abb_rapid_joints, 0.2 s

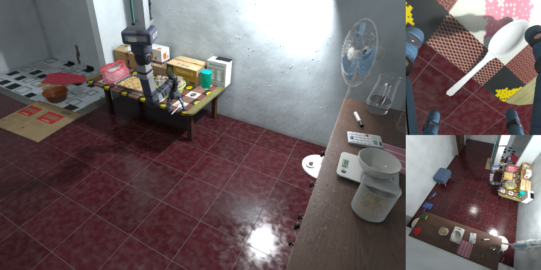R joints 25 2 113 0 -110 91, 292 -137 43, 8 -3 -100, -45 -89 -1, 150, tips 0 -85 147, 86 0 146, 0 84 147, -87 0 146. Torso joints 22. Base. Camera -1651 -541 1172, 81 7 -59, 10 -99 2
MoveAbsJ [25.2,1.8,113.4,0.4,-110.3,91.5], vmax, fine, tool0;
g_MoveTo 150.1;
Set_thumb [0.0,-84.6,147.0];
Set_index [86.4,-0.2,146.0];
Set_middle [-0.2,83.9,147.3];
Set_ring [-87.3,-0.1,146.4];
Set_torso [22.2];
Set_base [0.0,0.0,0.0];

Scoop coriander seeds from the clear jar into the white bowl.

Set_thumb [0.0,-83.3,146.7];
Set_index [84.6,-0.2,147.0];
Set_middle [-0.2,84.7,146.9];
Set_ring [-85.2,-0.1,146.7];
Set_base [0.1,0.1,0.0];
